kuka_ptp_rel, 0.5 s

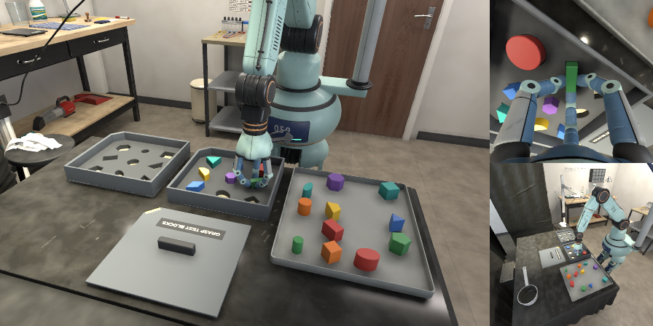R joints 5 33 119 4 20 -12, 390 -30 797, -2 2 -100, 100 6 -2, 15, tips 0 -16 146, 14 7 145, -13 6 145. Torso joints 265. Base. Camera 1091 143 1280, -83 -23 -51, -29 96 3

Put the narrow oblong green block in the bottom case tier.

PTP_REL {A1 -0.02, A2 -0.05, A3 -0.03, A4 -0.02, A5 0.08, A6 0.05}
GRIP(23.9)
SET_thumb({thumb_x 0.0, thumb_y -15.6, thumb_z 5.0})
SET_index({index_x 14.3, index_y 9.7, index_z 5.6})
SET_middle({middle_x -13.9, middle_y 9.6, middle_z 4.9})
